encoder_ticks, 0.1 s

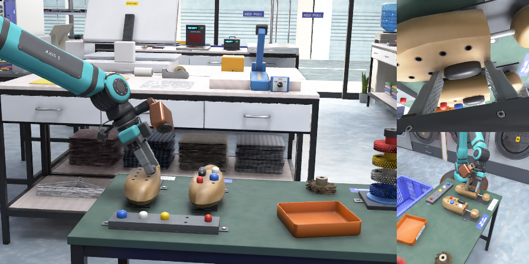R joints -41 1 117 -29 44 61, 597 364 82, 49 -2 -87, 4 100 0, 60. Camera 788 -1028 489, -5 98 -22, 100 5 2
1584,2059,3376,1720,2545,2738,60

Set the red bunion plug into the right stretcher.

1595,2049,3361,1736,2562,2706,57
